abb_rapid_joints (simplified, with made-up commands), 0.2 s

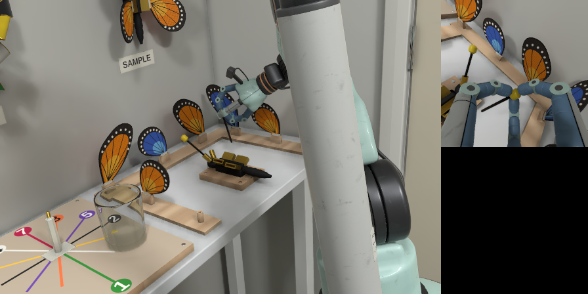R joints 62 34 91 79 63 -28, 448 -442 1050, 83 17 -53, 17 -98 -4, 13, tips 0 -13 131, 13 7 132, -14 7 132. Torso joints 253. Base. Camera -161 582 1445, 48 -79 -38, -87 -48 -9
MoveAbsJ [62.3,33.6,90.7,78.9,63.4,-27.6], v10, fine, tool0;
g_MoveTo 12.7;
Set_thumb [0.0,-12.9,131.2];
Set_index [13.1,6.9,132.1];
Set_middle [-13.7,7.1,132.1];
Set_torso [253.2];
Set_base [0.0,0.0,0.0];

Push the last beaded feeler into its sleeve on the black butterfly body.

MoveAbsJ [57.8,34.8,85.7,73.7,62.9,-16.3], v300, fine, tool0;
g_MoveTo 0.0;
Set_thumb [0.0,-9.4,129.1];
Set_index [5.3,5.4,128.1];
Set_middle [-5.3,3.6,127.1];
